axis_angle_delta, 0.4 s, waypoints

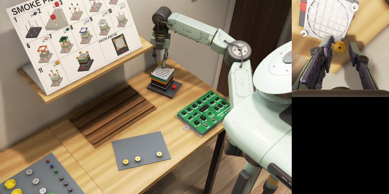R 813 -113 125, 0 1 -100, 76 66 1, 33. Base. Camera -129 732 1164, 54 -44 -71, -62 -78 1

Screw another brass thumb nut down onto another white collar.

position: 0.0 0.0 0.3; rotation: 0.00 0.00 1.00 51.1; gripper: 3.3
base: 0.0 0.0 0.0
